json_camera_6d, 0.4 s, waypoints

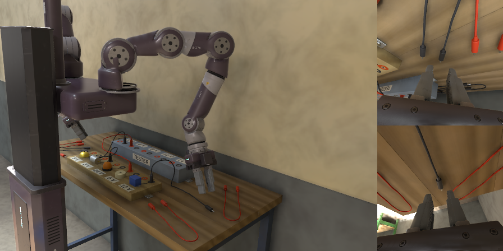R 60 211 1052, 20 97 -15, 84 -9 54, 27. L -521 53 1572, 50 83 24, -7 -24 97, 27. Base. Camera 1348, 5 -97 -25
{"right": {"position": [0.060, 0.211, 1.052], "rotation": [-0.507, 0.232, 0.830, 0.839, -0.088, 0.537], "gripper": 0.027}, "left": {"position": [-0.521, 0.053, 1.572], "rotation": [-0.865, 0.498, 0.057, -0.074, -0.238, 0.968], "gripper": 0.027}, "base": [0.000, 0.000, 0.000]}

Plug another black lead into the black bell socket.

{"right": {"position": [0.060, 0.212, 1.052], "rotation": [-0.506, 0.231, 0.831, 0.839, -0.089, 0.536], "gripper": 0.027}, "left": {"position": [-0.518, 0.065, 1.576], "rotation": [-0.821, 0.565, 0.080, -0.073, -0.242, 0.968], "gripper": 0.020}, "base": [0.000, 0.000, 0.000]}
